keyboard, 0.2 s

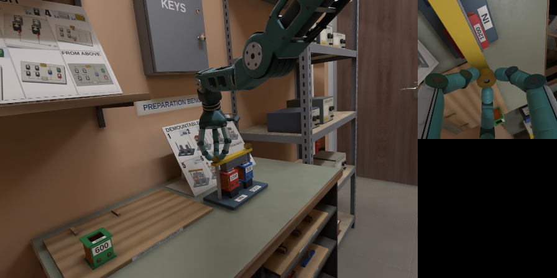R 0 206 744, -3 96 -26, -10 -26 -96, 27, tips 0 -23 153, 18 11 153, -18 11 153. Base. Camera 1203, -2 20 98, 99 11 0

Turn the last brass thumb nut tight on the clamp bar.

> f1 e26 x16 thumb 0 9 -3 index -4 -3 -4 middle 9 -5 -4
